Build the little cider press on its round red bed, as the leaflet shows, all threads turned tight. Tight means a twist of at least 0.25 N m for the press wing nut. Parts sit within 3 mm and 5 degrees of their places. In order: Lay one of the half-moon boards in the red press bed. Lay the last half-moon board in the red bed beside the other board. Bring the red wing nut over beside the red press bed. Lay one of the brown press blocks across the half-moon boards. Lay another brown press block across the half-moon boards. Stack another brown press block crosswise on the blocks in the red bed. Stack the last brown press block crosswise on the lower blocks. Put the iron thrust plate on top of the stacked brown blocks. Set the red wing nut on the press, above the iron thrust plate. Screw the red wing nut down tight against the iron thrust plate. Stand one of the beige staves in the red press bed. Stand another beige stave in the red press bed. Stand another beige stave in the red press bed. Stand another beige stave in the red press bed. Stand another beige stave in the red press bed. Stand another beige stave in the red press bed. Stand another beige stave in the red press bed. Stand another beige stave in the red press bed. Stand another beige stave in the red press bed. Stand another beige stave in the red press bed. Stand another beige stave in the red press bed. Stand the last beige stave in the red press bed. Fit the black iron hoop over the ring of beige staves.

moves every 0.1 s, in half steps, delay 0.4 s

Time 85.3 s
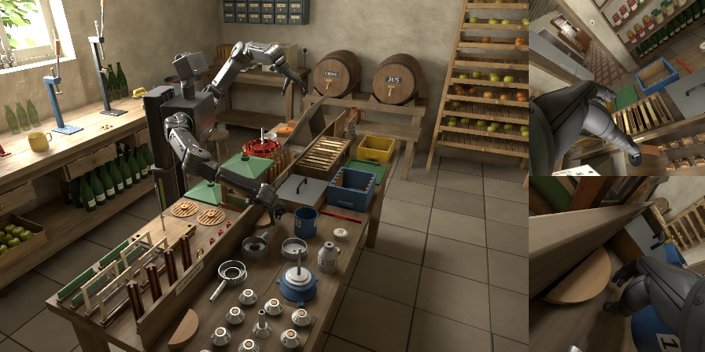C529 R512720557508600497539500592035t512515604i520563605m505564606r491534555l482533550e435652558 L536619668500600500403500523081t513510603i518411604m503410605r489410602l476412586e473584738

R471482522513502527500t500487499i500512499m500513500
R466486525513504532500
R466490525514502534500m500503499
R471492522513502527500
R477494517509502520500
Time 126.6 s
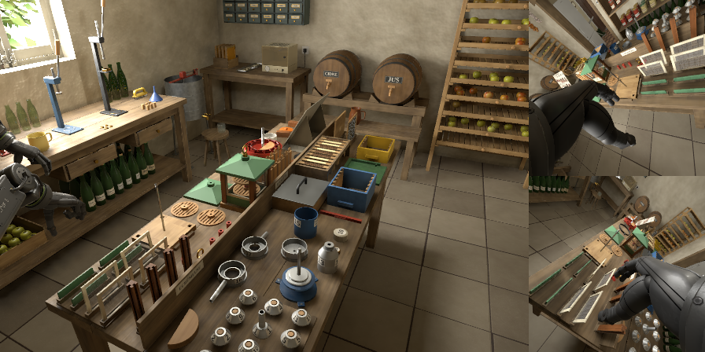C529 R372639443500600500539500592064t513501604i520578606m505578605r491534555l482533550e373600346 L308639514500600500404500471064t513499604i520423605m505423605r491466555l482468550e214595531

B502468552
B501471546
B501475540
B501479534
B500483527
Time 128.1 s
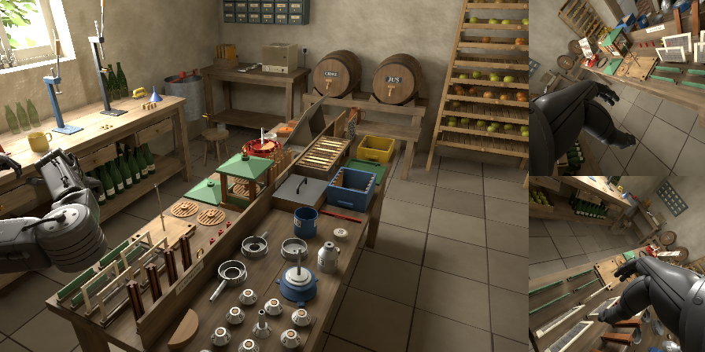C529 R376639463500600500502500600064t513501604i520578606m505578605r491534555l482533550e416600375 L290640505500600500422500438064t513499604i520423605m505423605r491466555l482468550e197595482

B501489500
B502482500
B502475500
B502468500
B503462500
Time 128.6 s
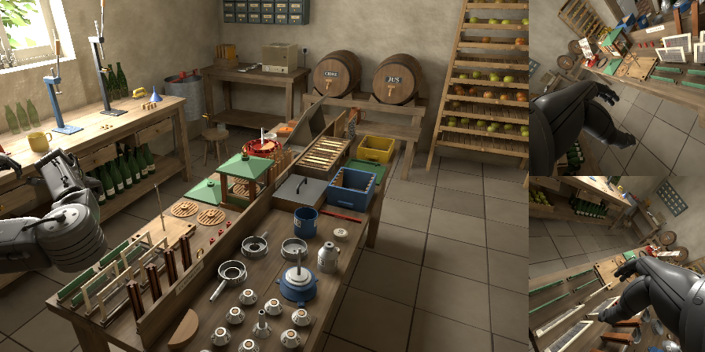C529 R376639462500600500502500600064t513501604i520578606m505578605r491534555l482533550e416600375 L291640504500600500422500438064t513499604i520423605m505423605r491466555l482468550e197595482

B504457499
B504452499
B504448500
B505443500
B505440499
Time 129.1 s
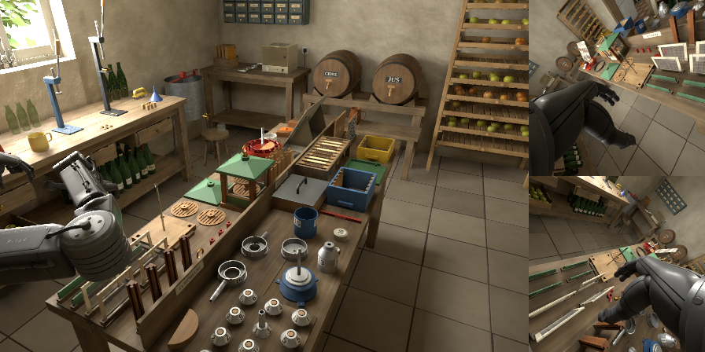C529 R392639456500600500502500600064t513501604i520578606m505578605r491534555l482533550e429600369 L306639498500600500422500438064t513499604i520423605m505423605r491466555l482468550e211595476

B505436499
B505434500
B505432500
B505431499
B506430499
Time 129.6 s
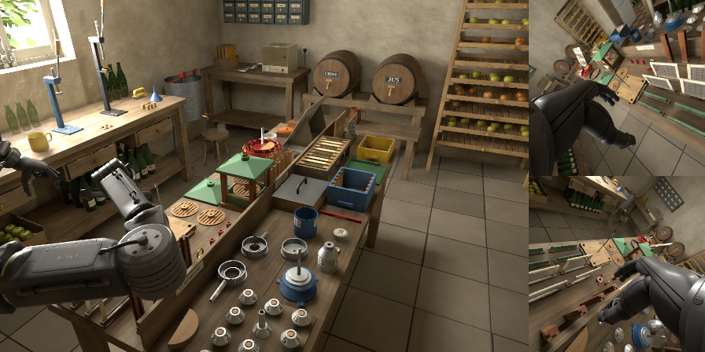C529 R419639445500600500503500600064t513501604i520578606m505578605r491534555l482533550e456600358 L334640487500600500422500438064t513499604i520423605m505423605r491466555l482468550e237595466

B506431500
B506432500
B505433500
B505435499
B505438499
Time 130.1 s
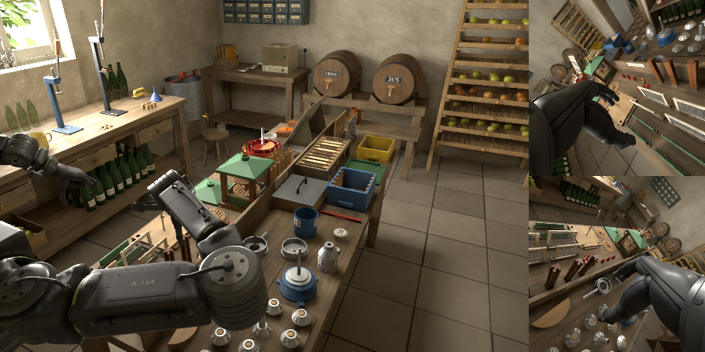C529 R453639431500600500503500600064t513501604i520578606m505578605r491534555l482533550e490600344 L368639473500600500421500438064t513499604i520423605m505423605r491466555l482468550e271595452

B505442499
B504446500
B504450500
B504455500
B503461500
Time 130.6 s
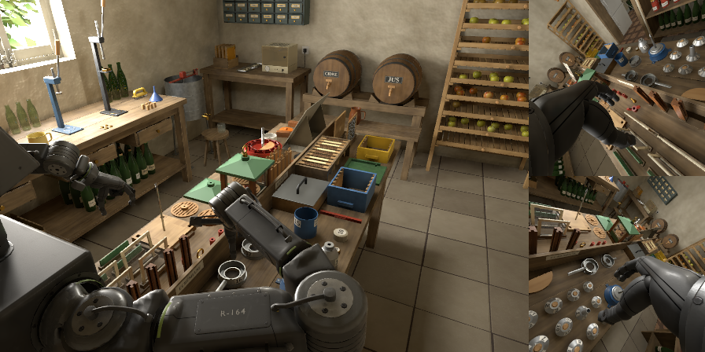C529 R486639417500600500503500600064t513501604i520578606m505578605r491534555l482533550e522600331 L401639460500600500421500438064t513499604i520423605m505423605r491466555l482468550e304595439

B502467500
B502473500
B502479499
B501486500
B501493500
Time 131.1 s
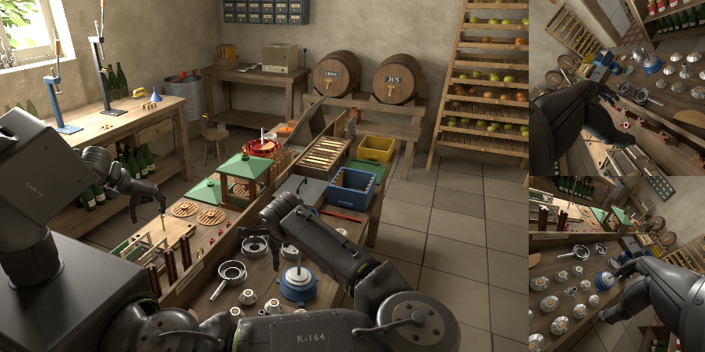C529 R509640408500600500503500600064t513501604i520578606m505578605r491534555l482533550e546600321 L424639451500600500421500438064t513499604i520423605m505423605r491466555l482468550e327595429

hold
hold
hold
hold
hold
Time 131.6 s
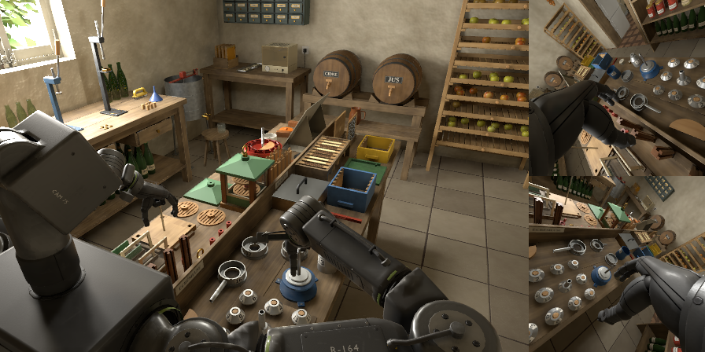C529 R516640405500600500503500600064t513501604i520578606m505578605r491534555l482533550e555600317 L431639447500600500421500438064t513499604i520423605m505423605r491466555l482468550e336595425

hold
hold
hold
R496500498i500501500m500499500
R489508502500494500500i500499500
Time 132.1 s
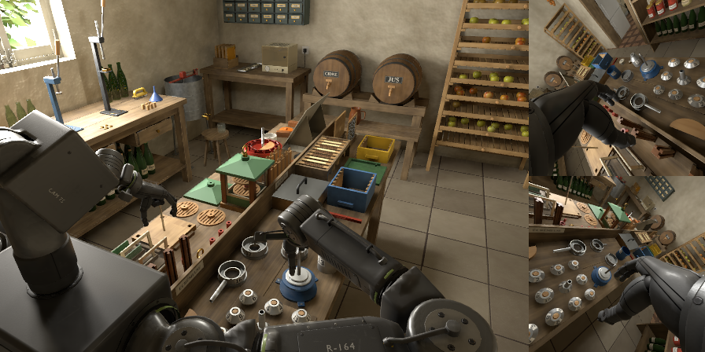C529 R516639405500600500503500600064t513501604i520578606m505578605r491534555l482533550e555600317 L431639448500600500421500438064t513499604i520423605m505423605r491466555l482468550e337595426

R474522507500486503500
R453542516501474504500
R431562525500462506500
R414578533498454507500
R403588536500448508500
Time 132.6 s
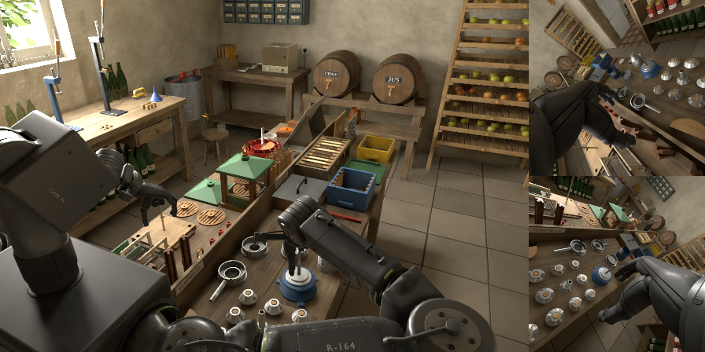C529 R515640405500600500502500600064t513501604i520578606m505577605r491534555l482533550e555600317 L431639448500600500421500438064t513499604i520423605m505423605r491466555l482468550e337595426

R399594538498446510500e487530596
R396594538498444510500
R396594538498444510500
R395594539497442508500
R395596539497442508500
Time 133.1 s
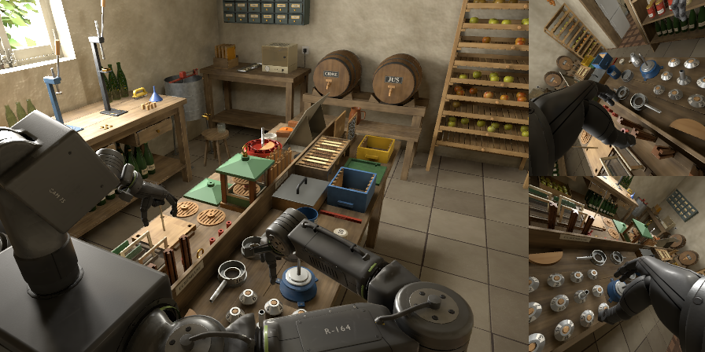C529 R501653411496600498475501597063t513501604i520577606m505577605r491534555l482533550e555603328 L431639448500600500421500438064t513499604i520423605m505423605r491466555l482468550e337595426

R395596539497444508500
R395596539495444507500
R395596539495444507500
R393594540495444507500
R393594540495444507500e401582596
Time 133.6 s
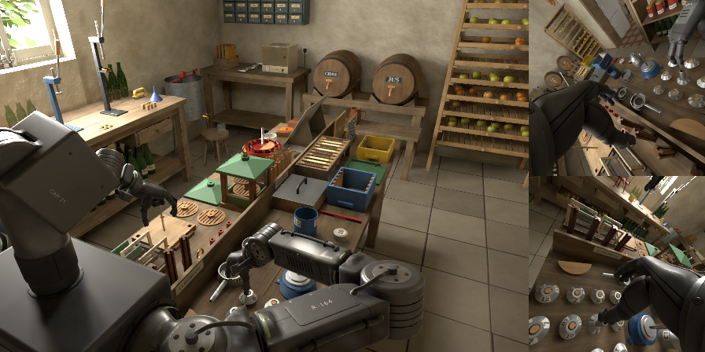C529 R481672419492599493441501581063t513501604i520577606m505577605r491534555l482533550e550611348 L431639448500600500421500438064t513499604i520423605m505423605r491466555l482468550e337595426

R393594540494444505500e388584588
R396594538494444505500e376584580
R408592532496452504500e377582564
R422588525496460504500e385572546
R448582515497472503500e407560528
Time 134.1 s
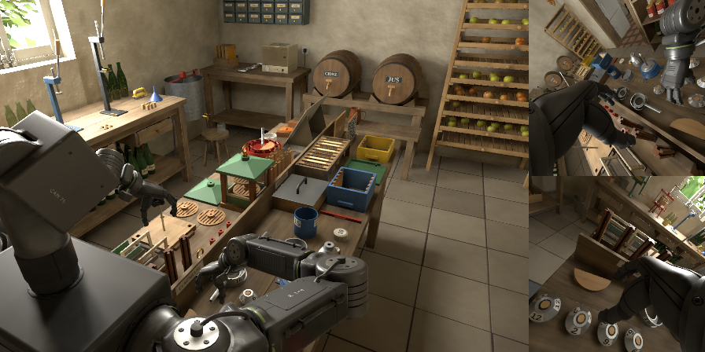C529 R461690427492599485415501553063t513501604i520577606m505577605r491534555l482533550e536624368 L430639448500600500421500438064t513499604i520423605m505423605r491466555l482468550e337595426

R470574506e430548515
R487558501
R496542498
R499524499
R500512497
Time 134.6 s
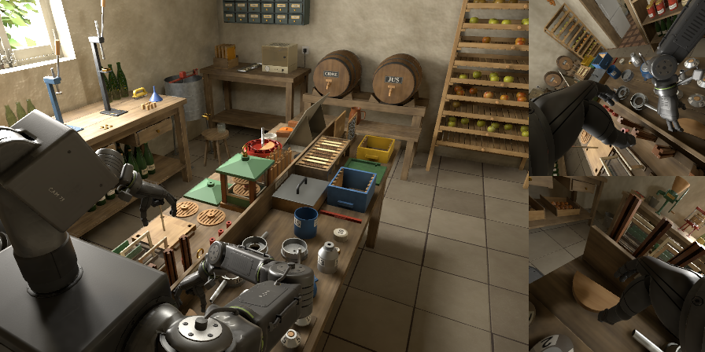C529 R446708433495598479404501527063t513501604i520577606m505577605r491534555l482533550e514639381 L430640448500600500421500438064t513499604i520423605m505423605r491466555l482468550e337595426

hold
R500500497
hold
hold
hold
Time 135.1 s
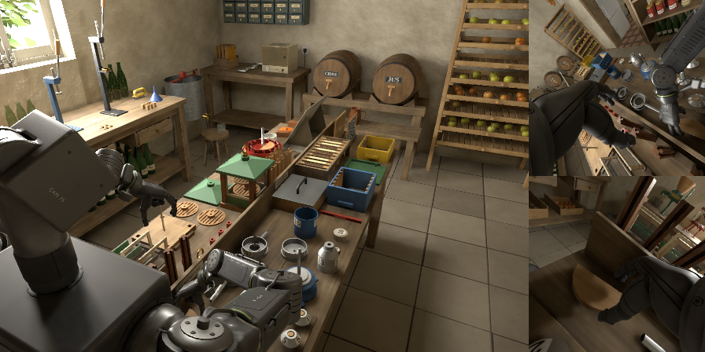C529 R445715433495598479403500526063t513501604i520577606m505577605r491534555l482533550e508644381 L430640448500600500421500438064t513499604i520423605m505423605r491466555l482468550e337595426

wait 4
R503502497
R504508496
R504516496
R504524496t500503500i500499500m500497500
R504530499t500505500i500496500m500495500
R503530497t500505500m500495500
R503526497t500505500i500496500m500495500
R503518497t500505500i500496500m500495500
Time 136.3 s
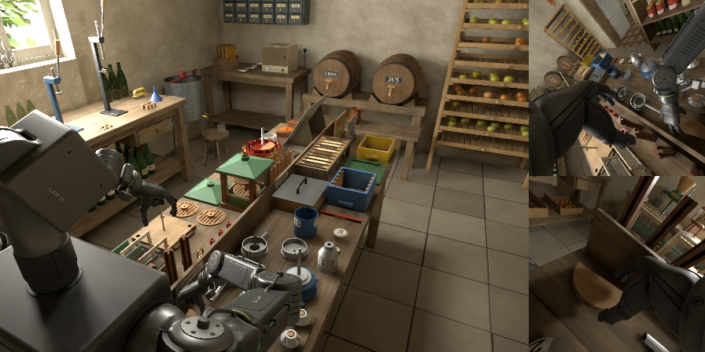C529 R445717433495598479403500526063t513501604i520577606m505577605r491534555l482533550e507645381 L430640448500600500421500438064t513499604i520423605m505423605r491466555l482468550e337595426

Rt500505500i500496500m501500500
Rt500505500i500496500m500502500
R500502497t499500500i500501500m501500500
Rt500508500i500497500m500494500l501500499
Rt501517498i499492499m500490499r500500498l501500498
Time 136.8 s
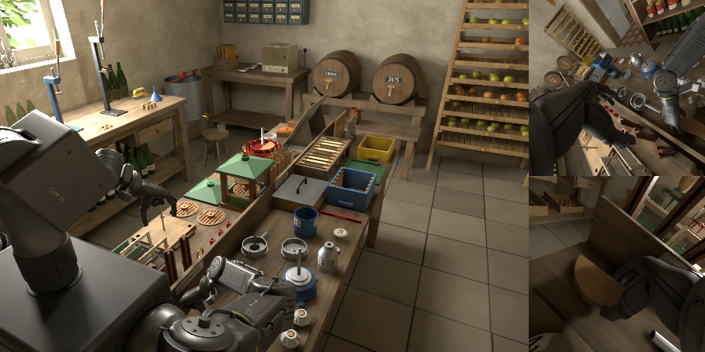C529 R446722433495598479403500526050t513508604i520571606m505570605r491534555l482533550e505648380 L430640448500600500421500438064t513499604i520423605m505423605r491466555l482468550e337595426

Rt502523496i499488499m499488498
Rr500500498l501500498
Rt502523495i499487498m500488497r500500498l501500498
Rr500500498
Rr500500498l500500498
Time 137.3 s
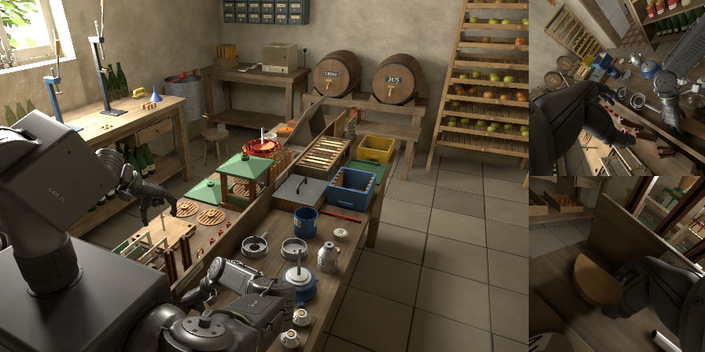C529 R446722433495598479403500526045t513511605i520570605m506569605r491534554l482533549e504649380 L430640448500600500421500438064t513499604i520423605m505423605r491466555l482468550e337595426

Rr500500498l500500498
hold
Ri500488499r500500498l500500498
hold
R502496496
R502490496r500501498l500501499
R502482496
R504468496
R506454495
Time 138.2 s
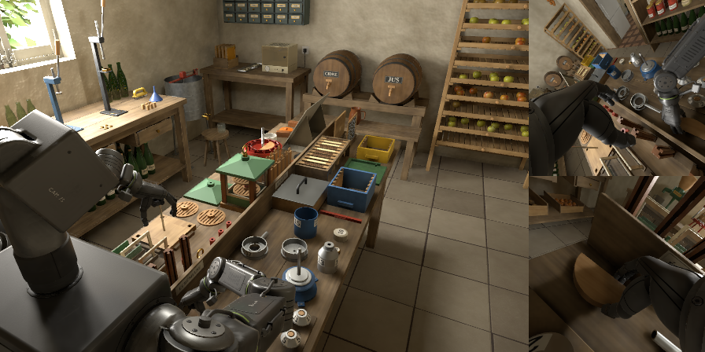C529 R446722433495598479403501526044t513511604i520569605m506568605r492533549l482533544e504649380 L430640448500600500421500438064t513499604i520423605m505423605r491466555l482468550e337595426

R509442495e534466504
R507434493e535462506
R507432493e534460504
R507430493e531460504
R507432493
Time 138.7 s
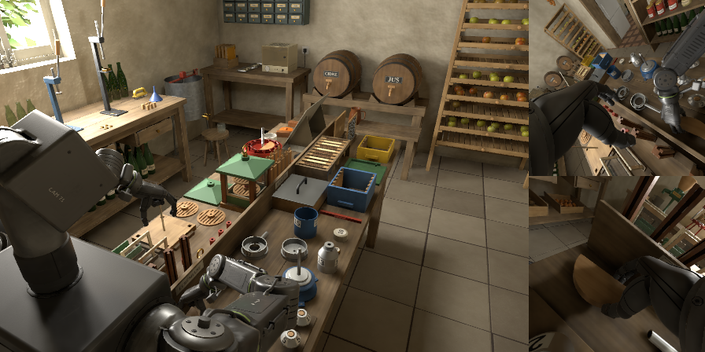C529 R446719433495598480403501526044t513511604i520569605m506568605r492534548l482534543e507647380 L430640448500600500421500438064t513499604i520423605m505423605r491466555l482468550e337595426

R507432493
R507432493
R512430492500502500500
R523426487500512500500
R543424479500522500500
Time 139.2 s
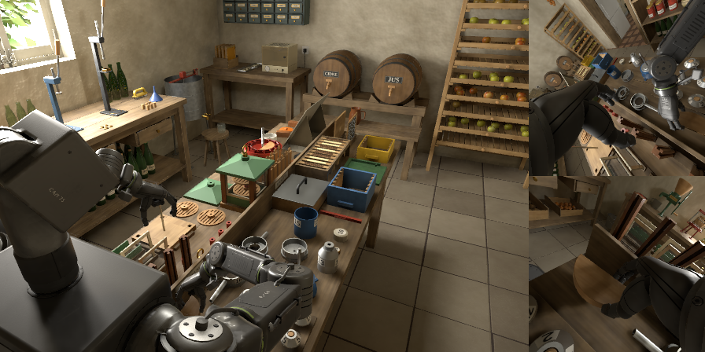C529 R447706432495598480403501526044t513511604i520569605m506568605r492534548l482534543e514639381 L430639448500600500421500438064t513499604i520423605m505423605r491466555l482468550e337595426

R567420469501536501500e589440452
R588416460501548501500e602432431
R601412454499556501500e607424413
R609410450499560501500e602424399
R611410450499562501500e593428388
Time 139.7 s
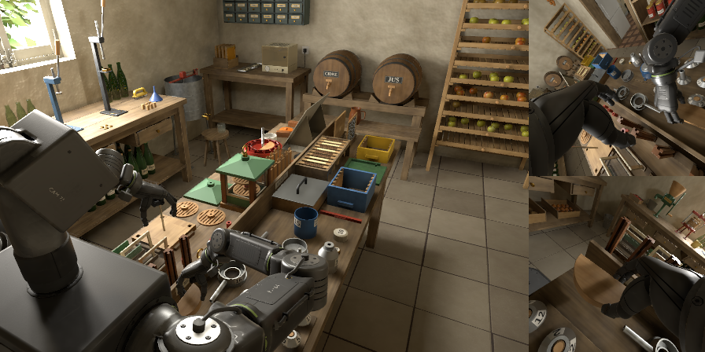C529 R451693431495598480405501530044t513511604i520569605m506568605r492534548l482534543e522631379 L430640448500600500421500438064t513499604i520423605m505423605r491466555l482468550e337595426

R613410449499564501500e582432379
R613410449499564501500e570436377
R613410449499564501500e558444371
R613412449500564500500e546450369
R613410449500566500500e535456369
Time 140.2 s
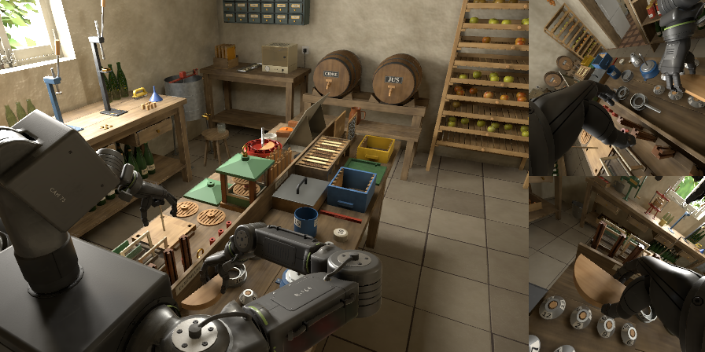C529 R469676423488598484421500562044t513511604i520569605m506568605r492534548l482534543e542617362 L431639448500600500421500438064t513499604i520423605m505423605r491466555l482468550e336595426

R613410449500566500500
R611410450499564501500
R610412451499562501500
R603418455497560500500
R585432463499550499500
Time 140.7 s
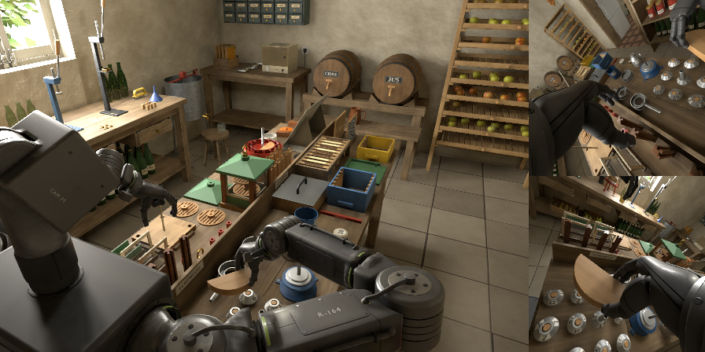C529 R491659414482598491454500589044t513511604i520569605m506568605r492534548l482534543e553606337 L431640448500600500421500438064t513499604i520423605m505423605r491466555l482468550e336595426

R564450472499538499500
R540468482
hold
hold
hold
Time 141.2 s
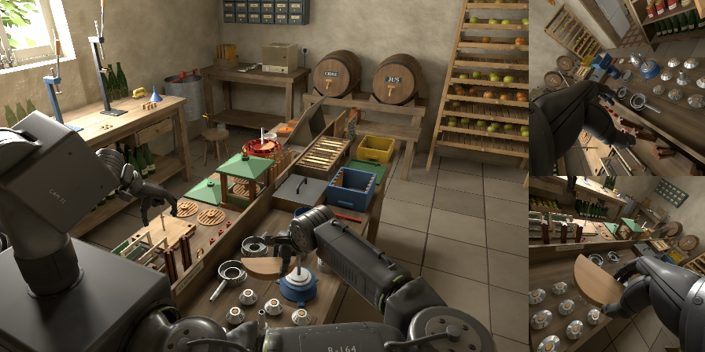C529 R511643405479598499494500600044t513511604i520569605m506568605r492534548l482534543e555602315 L431639448500600500421500438064t513499604i520423605m505423605r491466555l482468550e337595426

hold
hold
hold
hold
R496500498t503523496i498487499r500501499l500501499
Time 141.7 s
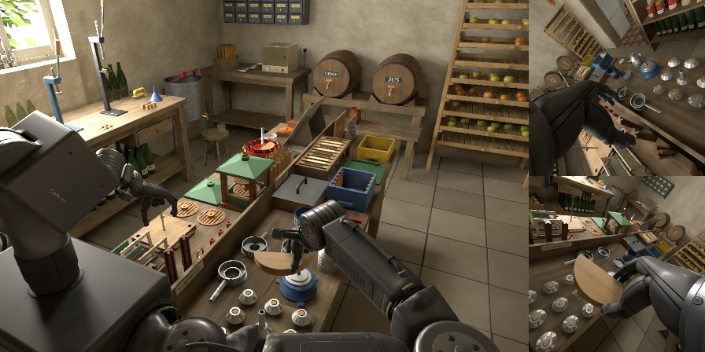C529 R516639403479598500503500600044t513511604i520569605m506568605r492534548l482534543e555602311 L431639448500600500421500438064t513499604i520423605m505423605r491466555l482468550e337595426

hold
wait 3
B500502500
Rt501524495r499501500 B499506500
B499512500
B498519500
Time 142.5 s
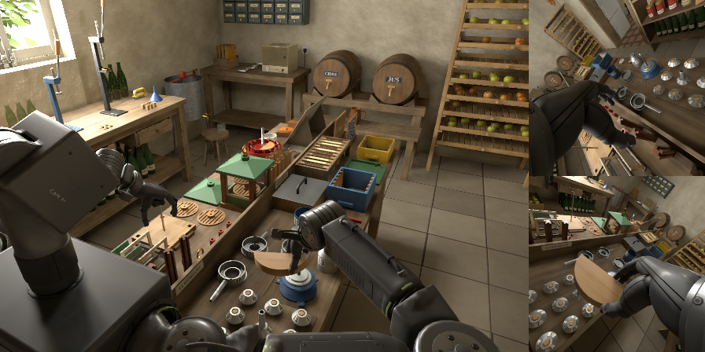C529 R516639404479598500503500600044t514511605i519569606m506567605r492535547l482535542e555602311 L431639448500600500421500438064t513499604i520423605m505423605r491466555l482468550e337595426

B497526500
B497533500
B496538499
B496543499
Rt500524495i500488499 B495548500
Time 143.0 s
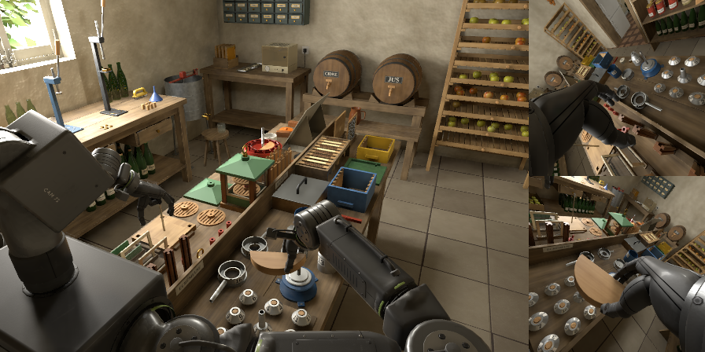C529 R512640405479598501503500600044t514511605i519569606m506567605r491536547l482535542e550602313 L427639449500600500421500438064t513499604i520423605m505423605r491466555l482468550e332595427

B495554500
B494558499
B494561499
B493564500
B493566500
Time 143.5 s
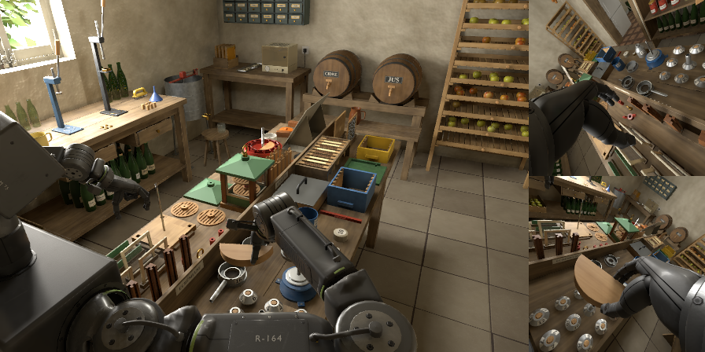C529 R493639413479598501503500600044t514511605i519569606m506567605r491536547l481535542e531602320 L407639457500600500421500438064t513499604i520423605m505423605r491466555l482468550e313595435

B493568499
B493569499
B493570500
B493570500
B493569499
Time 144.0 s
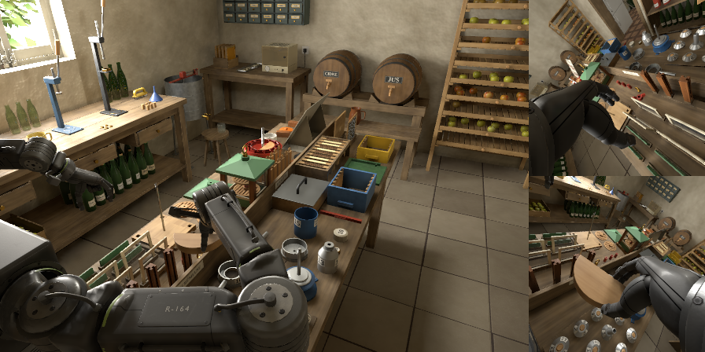C529 R461639425479598501503500600044t513511605i520569606m506567605r491536547l481535542e500602332 L376639469500600500421500439064t513499604i520423605m505423605r491466555l482468550e282595447

B493567499
B493565500
B494562500
B494559499
B494555499
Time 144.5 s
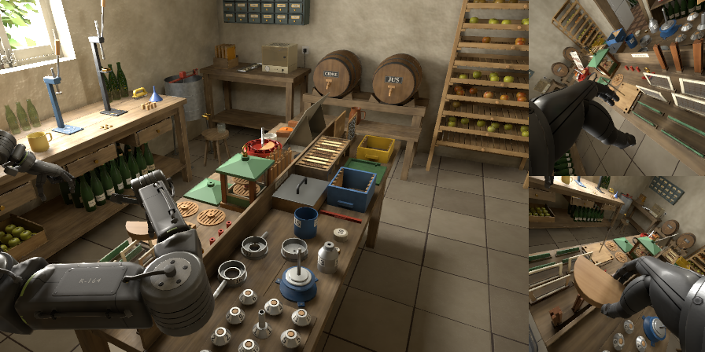C529 R427639438479598501504500600044t513511605i520569606m506567605r491536547l481535542e465602345 L342640483500600500421500439064t513499604i520423605m505423605r491466555l482468550e248595461

B495550500
B496545500
B496540500
B496534499
B497528500
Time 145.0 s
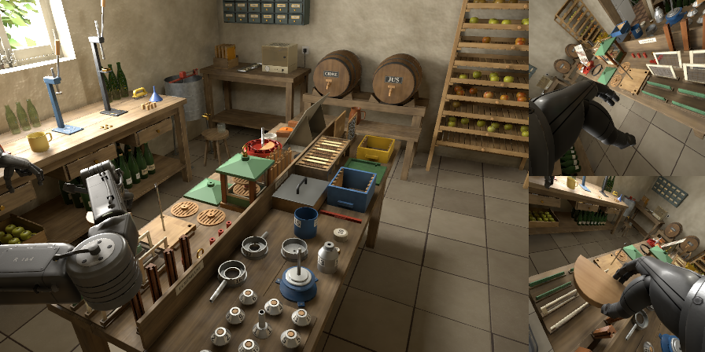C529 R397639450480598501504500600044t513511605i520569606m506567605r491536547l481535542e435602357 L312640495500600500421500439064t513499604i520423605m505423605r491466555l482468550e218595473

B498522500
B498515500
B499508500
B500503499
B500503494
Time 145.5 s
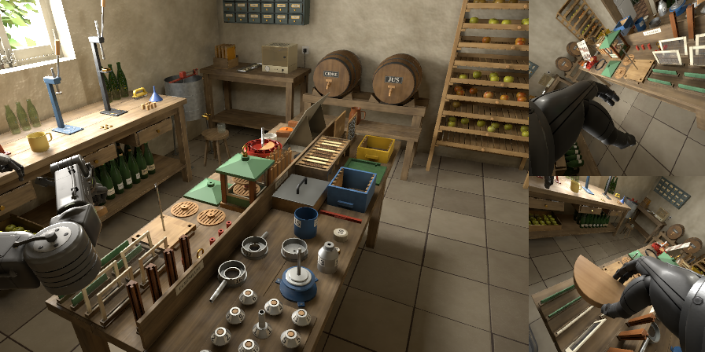C529 R378639457480598501504500600044t513511605i520569606m506567605r491536547l481535542e416602364 L293640502500600500421500439064t513499604i520423605m505423605r491466555l482468550e199595481

B500507487
B500512480
B501517474
B501521467
B501525461
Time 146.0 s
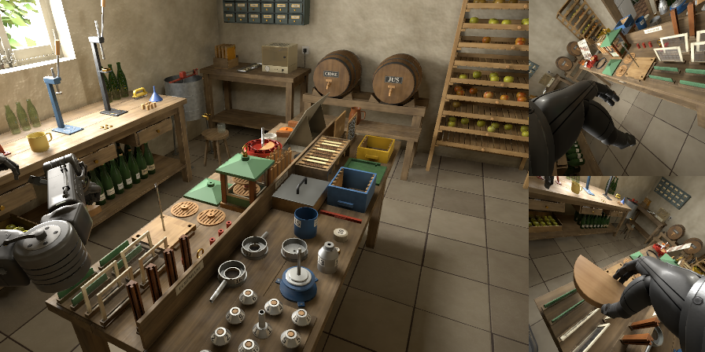C529 R374639458479598501505500600044t513511605i520569606m506567605r491536547l481535542e412602365 L290639504500600500420500439064t513499604i520423605m505423605r491466555l482468550e195595483

B501528454
B501532448
B502535443
B502539438
B502542433
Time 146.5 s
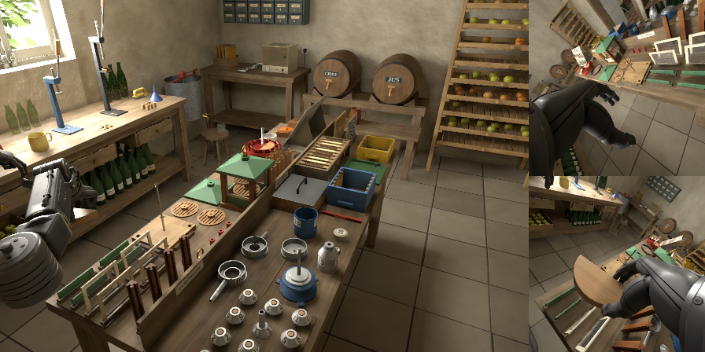C529 R373639453480598503515500599044t513511605i520569606m506567605r491536547l481535542e401602357 L294639507500600500415500448064t513499604i520423605m505423605r491466555l482468550e198595496

B503544429
B504546425
B504548421
B503550419
B503551417
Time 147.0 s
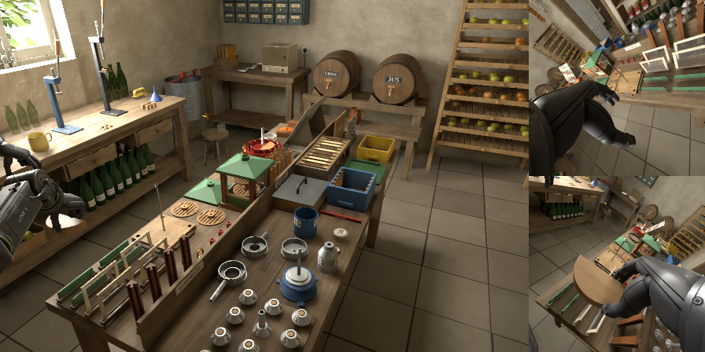C529 R370639442481598507536500593044t513511605i520569606m506567605r491536547l481535542e376602342 L304639512500600500405500468064t513499604i520423605m505423605r491466555l482468550e208595522

B504552415
B505553414
B504554414
B504554414
Ri499488498m499490498 B504553414
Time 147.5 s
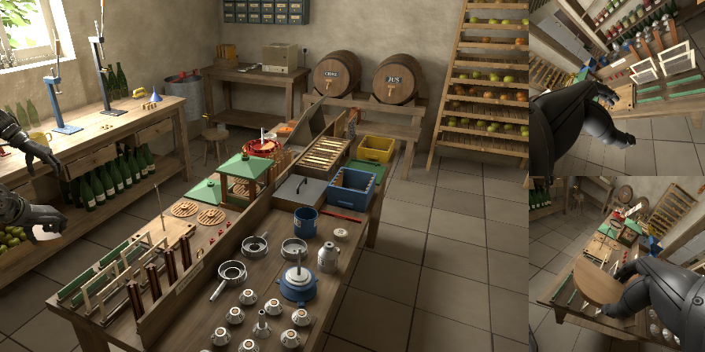C529 R362639429484598513561500579044t513511605i520569606m506567605r491536547l481535542e339602332 L320639515500600500400500496064t513499604i520423605m505423605r491466555l482468550e231595553

B504552415
B504551417
B504549420
B504547423
B503545426
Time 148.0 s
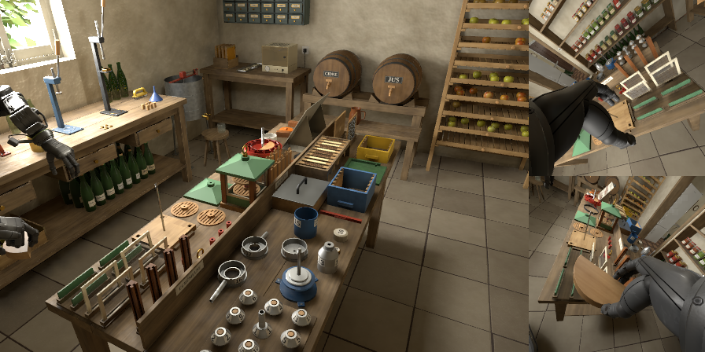C529 R350639419488598517583500556044t513511605i520569606m506567605r491536547l481535542e297602333 L336639514500600500404500528064t513499604i520423605m505423605r491466555l482468550e264595577

B503543430
B502541435
B502538439
B502534444
B502530450
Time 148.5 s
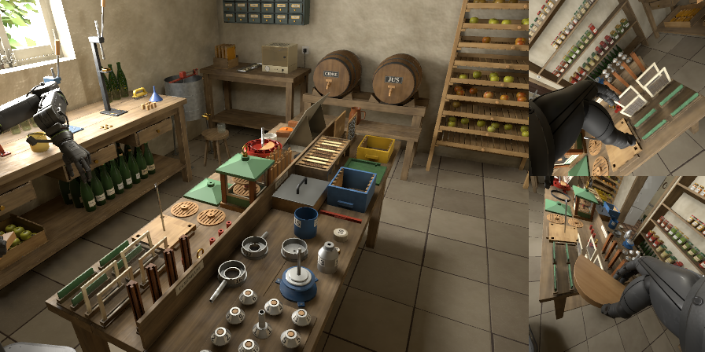C529 R336639412494598520596500529044t513511605i520569605m505568605r491536547l481535542e261602346 L351640507500600500416500555064t513499604i520423605m505423605r491466555l482468550e300595589

B501527457
B500523463
B500519469
B500515476
B500511483
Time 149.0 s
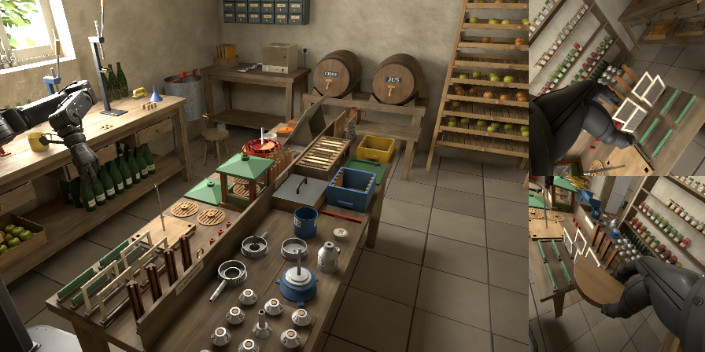C529 R325639411498598520600500508044t513511605i520569605m505568605r491536547l481535542e237602362 L360639500500600500430500572064t513499604i520423605m505423605r491466555l482468550e328595591

B500506490
B501503496
B501506500
B501514500
B502524500
